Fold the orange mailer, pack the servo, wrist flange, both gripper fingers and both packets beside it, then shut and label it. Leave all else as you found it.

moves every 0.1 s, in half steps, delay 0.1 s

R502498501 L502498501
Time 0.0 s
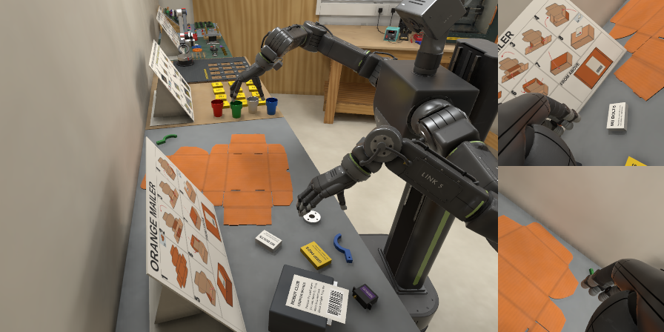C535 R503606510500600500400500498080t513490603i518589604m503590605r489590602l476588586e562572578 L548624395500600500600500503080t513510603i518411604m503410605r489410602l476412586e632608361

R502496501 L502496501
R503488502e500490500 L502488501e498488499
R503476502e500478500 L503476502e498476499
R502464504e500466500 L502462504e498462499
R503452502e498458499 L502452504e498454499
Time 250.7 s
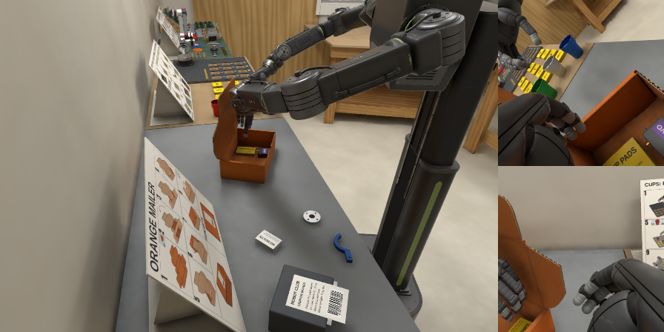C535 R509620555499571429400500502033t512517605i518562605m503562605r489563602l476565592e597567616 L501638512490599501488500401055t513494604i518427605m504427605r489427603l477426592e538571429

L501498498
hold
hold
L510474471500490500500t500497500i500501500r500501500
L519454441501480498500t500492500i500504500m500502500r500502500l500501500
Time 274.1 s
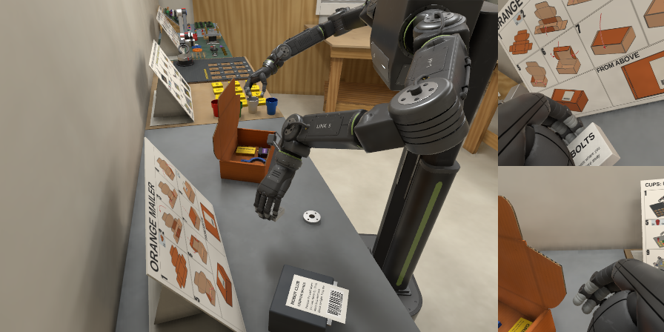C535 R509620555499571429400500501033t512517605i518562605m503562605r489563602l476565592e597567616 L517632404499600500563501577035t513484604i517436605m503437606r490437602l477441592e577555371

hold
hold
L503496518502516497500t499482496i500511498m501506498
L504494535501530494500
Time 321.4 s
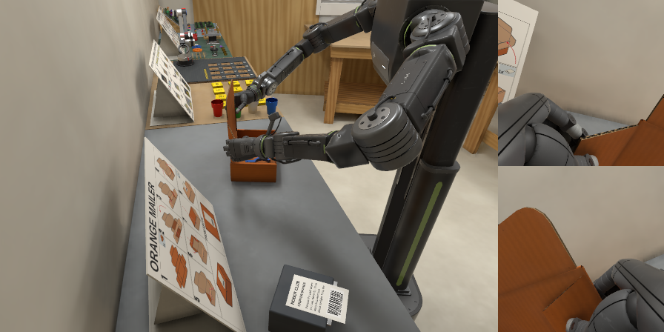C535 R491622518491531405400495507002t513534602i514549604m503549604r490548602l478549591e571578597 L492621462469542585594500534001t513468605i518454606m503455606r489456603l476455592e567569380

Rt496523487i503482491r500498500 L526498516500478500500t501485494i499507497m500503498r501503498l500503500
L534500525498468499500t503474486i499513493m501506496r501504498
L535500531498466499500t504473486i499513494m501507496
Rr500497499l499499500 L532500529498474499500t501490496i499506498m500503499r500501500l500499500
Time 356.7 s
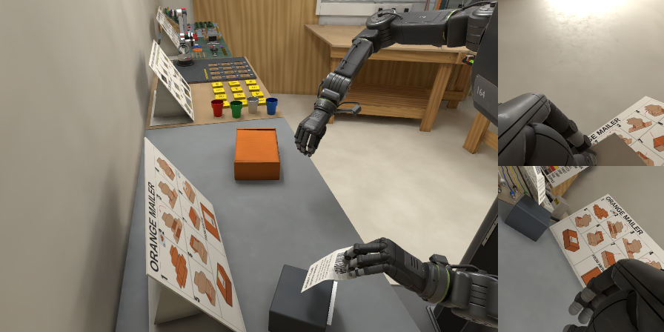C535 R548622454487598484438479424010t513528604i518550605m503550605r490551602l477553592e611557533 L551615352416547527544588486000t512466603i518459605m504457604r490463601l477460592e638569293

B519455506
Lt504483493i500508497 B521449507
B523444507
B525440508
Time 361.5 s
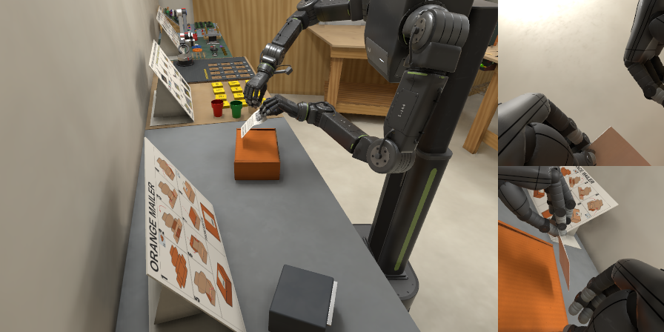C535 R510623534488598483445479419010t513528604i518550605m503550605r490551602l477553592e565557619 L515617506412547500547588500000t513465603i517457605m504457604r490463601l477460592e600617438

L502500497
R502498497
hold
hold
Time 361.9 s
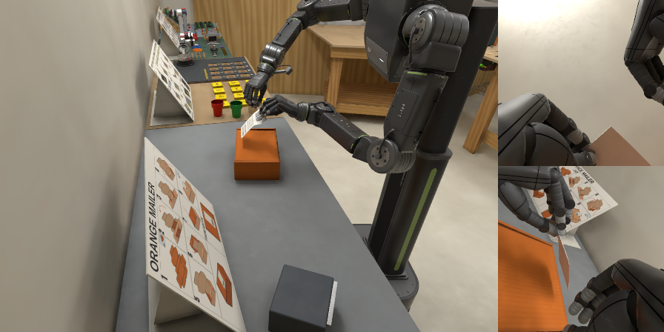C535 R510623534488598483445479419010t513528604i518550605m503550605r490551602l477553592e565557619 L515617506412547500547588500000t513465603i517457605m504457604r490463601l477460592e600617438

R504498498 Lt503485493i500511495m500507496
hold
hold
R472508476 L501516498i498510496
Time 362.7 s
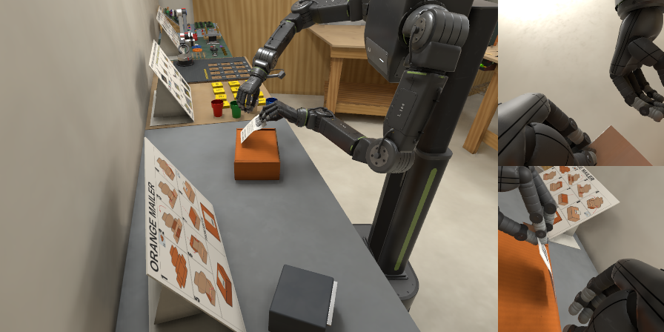C535 R503625529489598482445479419010t513528604i518550605m503550605r490551602l477553592e559558612 L514623506412547500547588500000t514465603i518457606m505458604r490463601l477460592e600617438

L521532501
L523528500
L522528499
L519528500
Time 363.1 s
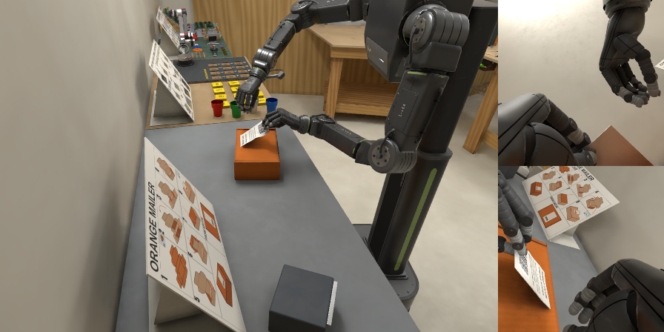C535 R502625528488598482446479419010t513528604i518550605m503550605r490551602l477553592e558558612 L518629506411546500546589500000t514465603i518457606m505458604r490463601l477460592e601617438

L517530499
L514530499t501486494
L514532499
L514530499
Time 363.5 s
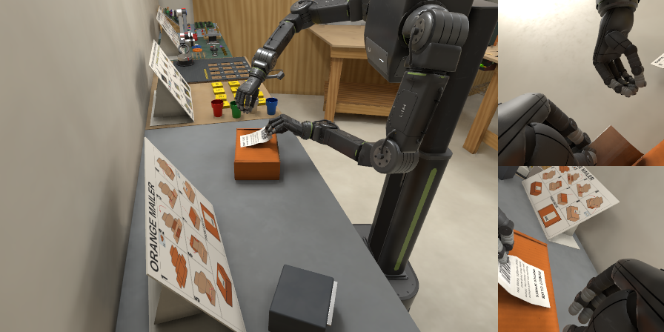C535 R502625528488598482446479419010t513528604i518550605m503550605r490551602l477553592e558558612 L520635506411547500547589500000t514465603i518457606m505458604r490463601l477460592e603617439

R501502494 L514530499
R497514463 L510520499
R493528428
R489536402 L502502497
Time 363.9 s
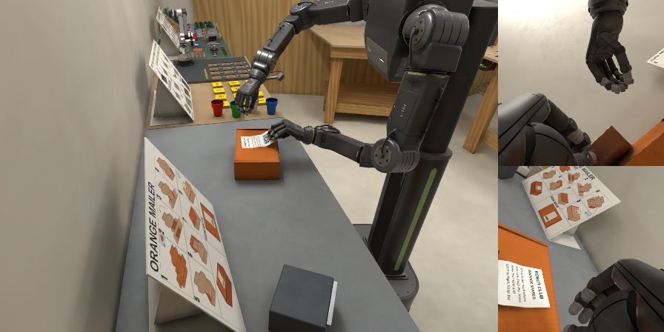C535 R502627525488598482445479419010t513528604i518550605m503550605r490551602l477553592e557559610 L522639506411546500546589500000t514465603i518457606m505458603r490462601l477460592e604618440

R488540397
R489542407
R492542425
R497540451 Lr501503499
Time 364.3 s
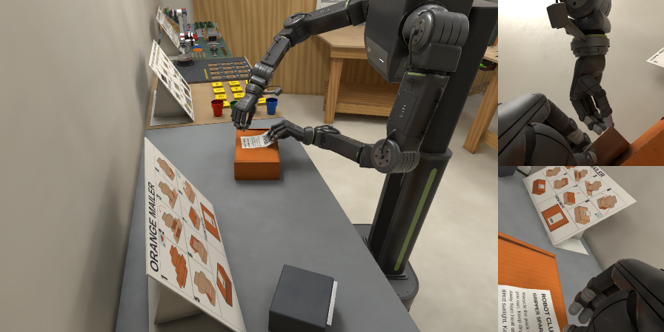C535 R499634508489598483445479419010t513528604i518550605m503550605r490551602l477553592e551569597 L522640506412547500547588500000t514465603i518457606m505458603r490461601l477460592e604618440

R500538477
R501536491
R501534498
R503522499
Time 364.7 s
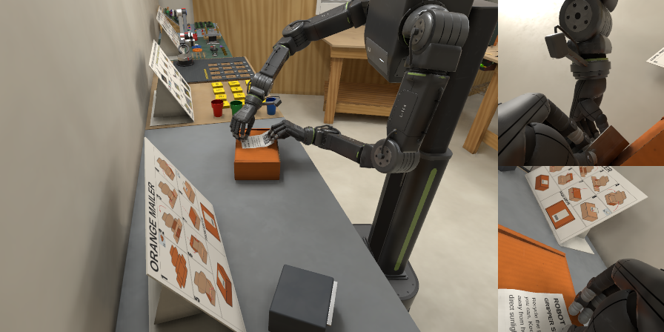C535 R499641504489598483445479419010t513528604i518550605m503550605r490551602l477553592e550575591 L522640506412547500547588500000t514466603i518457606m505458603r490462601l477460592e604618440

R503514499t500500501
hold
Rt500497502
Rt500496502
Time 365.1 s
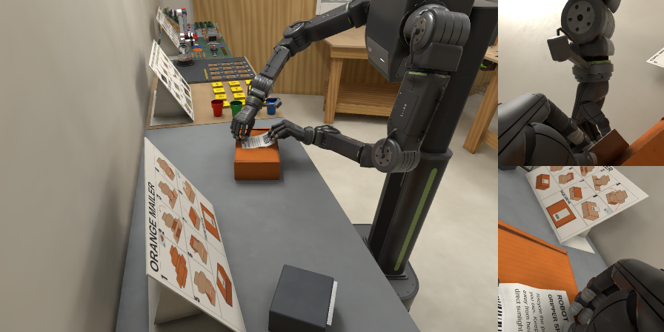C535 R499642504488598482445479419007t513531604i518550605m503550605r490551602l477553592e550576590 L522640506411547500547589500000t513466603i518458606m505458603r490463601l477460592e604618440

Lt501489495i499508497m499505497
Rt499495501 Lt500496499i500503499m500502499r500501500
Lt500501500i500499500m500499500r500499500l500499500
Lt500501500i500498500m500498500r500498500l500498500
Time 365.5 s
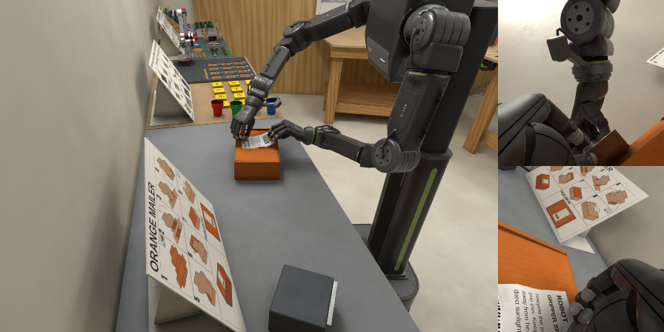C535 R499642504488598482445479419007t513530604i518550605m503550605r490551602l477553592e550575590 L522640506412547500547588500000t513467604i518457606m505458603r490463601l477460592e604618440

Rt499494501 Lt500501500i500497500m500498500r500497500l500497500
Lt500502500i500497500m501497500r500497500l500497500
Lt500506500i500493500m501494501r500493500l500493500
Rt499494502 Lt499508500i500492500m500493501r500488501l500490500
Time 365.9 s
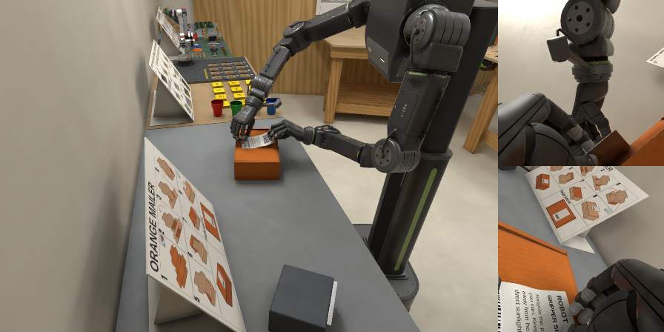C535 R499642504488598482445479419008t513529604i518550605m503550605r490551602l477553592e550575590 L522640506412547500547588500002t514469604i518454606m505455603r490459601l477457592e604618440

Lt499508501i500494500m499494502l500491500
Rt499493502 Lt499506501m498497501r500493501
Lm499498501l500497500
L513498498t499502500m499499500
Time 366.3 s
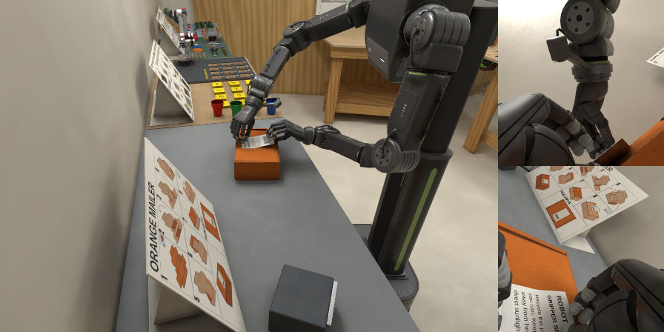C535 R499642504488598482445479419008t513529604i518550605m503550605r490551602l477553592e550575590 L522640506412547500547588500017t513478605i518447605m504448605r490448602l477447592e604618440

L523494500500498500500t498501500e523504500
Rt499492502 L534494502e535506505
L540494503500498500500t499500500e541506506
Rt496493502 L541498502500498500500t500498500e539504505
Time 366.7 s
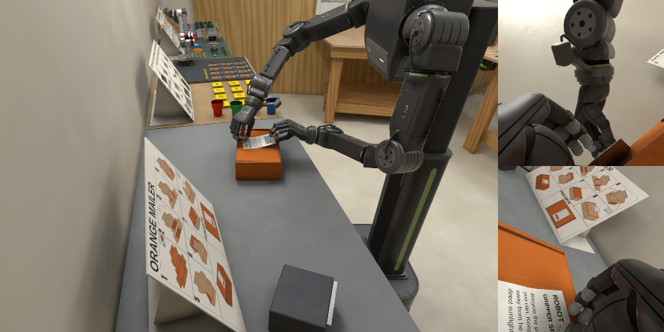C535 R499642503489598482445479419009t516529604i518550605m503550605r490551602l477553592e550575590 L526639506412547499547588500018t512479605i518447606m503448605r490447602l477446592e606618441

Rt496492502 L533504499t501496500e535504505
Rt496492502 L531506500e535502505
Rt496492501 L531504500t501499500i500499500m500498500r499498500l500498500e534502502
Rt495492501 L529496492499500497500
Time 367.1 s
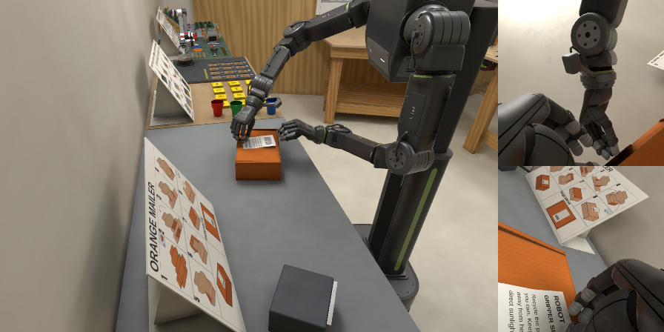C535 R499642503488598482445479419009t514529605i518550605m503550605r490551602l477553592e550575590 L532639506412547499547588501015t512475605i518447606m503447605r490447602l477445592e613619441

R502514501t495491501 L526484481501500494500t500502500i500498500m500497500r500497500l500497500
R511514502 L522470464501500491500t500503500i500496500m500496500r500496500l500496500
R520514503t495491501 L519458453501500487500t500502500i500498500m500498500r500498500l500498500
R528514503t496490501 L516450447499500486500t500505500i500495500m500495500r500495500l500495500
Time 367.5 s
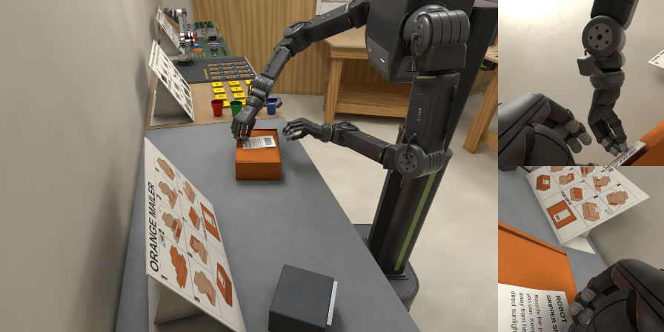C535 R500642503488598482445479419007t512531604i518550605m503550605r490551602l477553592e550576590 L537636502414551499551586501021t513477605i518444605m503443605r489443602l477441592e619618438

R533512504t498487502 L514448443499500486500t500502500i500498500m500499500r500499500l500499500
R536510503t501485503 L503456429500500488500t500505500i500494500m500495500r500495500l500495500
R536508503t503484504e514512511 L491464415500500488500t500502500i500499500m500499500r500499500l500499500
R537510501t505484504 L481470404499498490500t500506500i500495500m500495500r500495500l500495500
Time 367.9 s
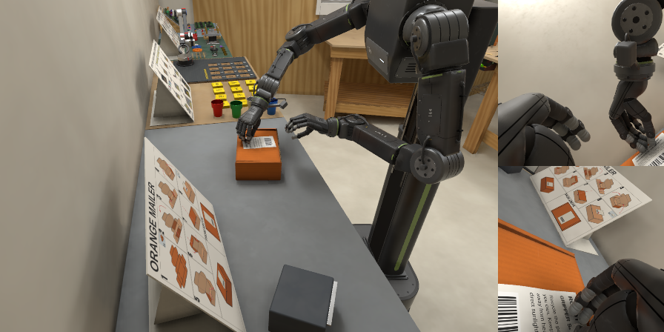C535 R505642504488598482446479419006t507532603i518550605m503550605r490551602l477553592e553579593 L539628491419559499559581501029t513481605i518439606m503440605r489439602l477437592e624614427

R534510502t507484504 L476472401499498490500t500502500i500499500m500499500r500499500l500499500
R534512502t508484503 L476474401501498491500t500505500i500495500m500495500r500495500l500495500
R536512503t510484503 L478474402501500491500t500501500i500499500m500499500r500499500l500499500e488442416
R538512502t510484503 L478472402499500490500t500505500i500495500m500495500r500495500l500495500e485434413
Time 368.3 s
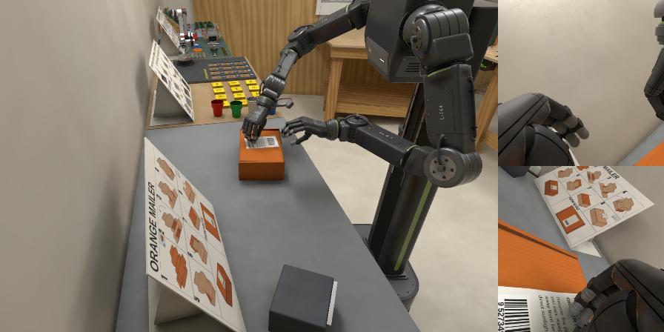C535 R510642504488598483446479419007t507530603i518550605m503550605r490551602l477553592e555580595 L534623473423564499564577501037t512486605i518436606m503436605r489435602l477433592e624607412

R537512501t511484503 L478472402499498490500t500502500i500499500m500499500r500498500l500499500e483426417
R537514501t511484503 L478472402500498488500t500505500i500495500m500495500r500495500l500495500
R537514501t510484503 L479474408499498490500m500496500r500496500
R536514503t510483503 L485482437500500493500
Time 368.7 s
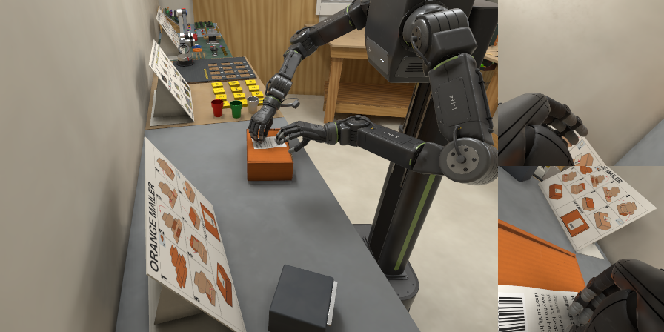C535 R515642504488598483446479419008t511529604i518550605m503550605r490551602l477553592e558583597 L530619455428569499569572501045t512490605i518432606m503432605r489431602l477429592e622593396

R538516502t510483503 L493490470
R537516504
R536516503t509482503
R527516502t508480503
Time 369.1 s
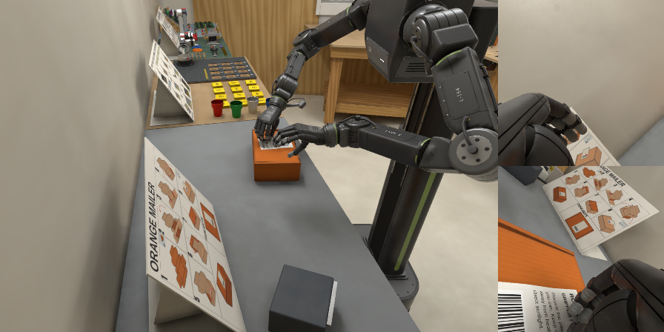C535 R521642504488598482446479419006t513531604i518550605m503550605r490551602l477553592e561585599 L529617449429571499571571501049t512491605i518430606m503430605r489429602l477427592e620585390

hold
Rt507479502
Rt506479502
hold
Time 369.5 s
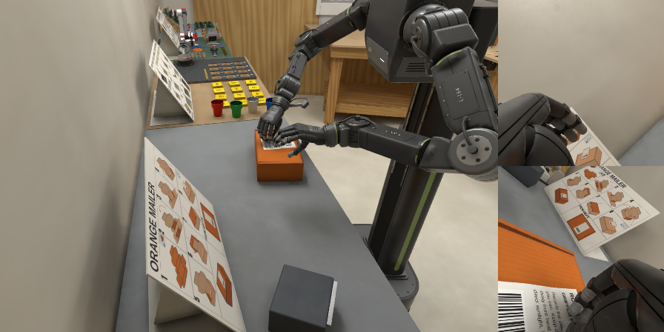C535 R523642504488598482446479419007t514530604i518550605m503550605r490551602l477553592e563586600 L529617449429571499571571501049t512491605i518430606m503430605r489429602l477427592e620585390

Rt506479503
hold
Rt505478503
L503500502
hold
Rt505478503
L501498503
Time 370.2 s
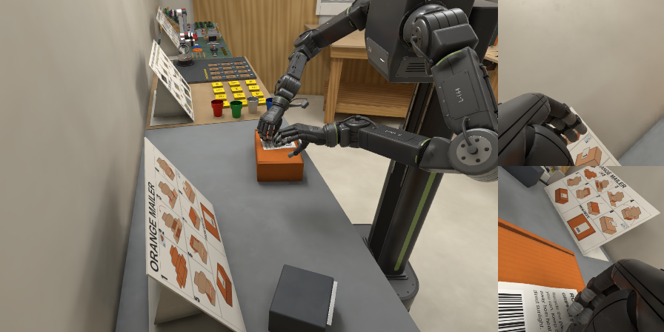C535 R523642504488598482446479419007t514530603i518550605m503550605r490551602l477553592e563586600 L529617449429571499571571501049t512491605i518430606m503430605r489429602l477427592e621585390

Rt504477503
hold
L497508517499504495500t500498500i500501500m500501500r500502500l500502500
Rt504477503 L490522543499510483500t501492500i500503500m500502500
L483534570497516475500t501500500i500500499m500501500r500504500l500503499
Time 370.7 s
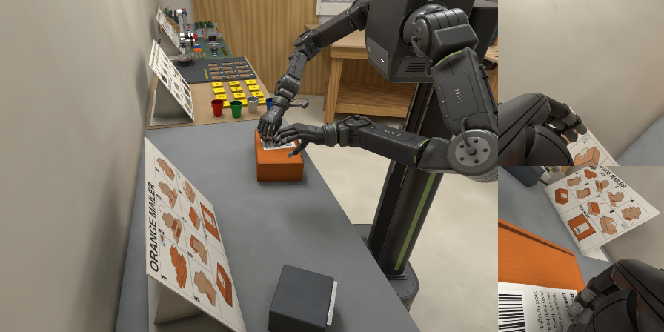C535 R523642504488598482446479419008t513530604i518550605m503550605r490551602l477553592e563586600 L529618451431572500572569500047t512490605i518430606m503430605r489430602l477429592e620586391

L482538583497520470500t500494499i500504500m500503500
Rt504476503 L481540589496524467500t500499500i500502500l500500499
L481540589496524467500t500497500m500501500r500502500l500502500e432536536
L483542578497522470500t500492499i500505500m500503500r500503500l500503500
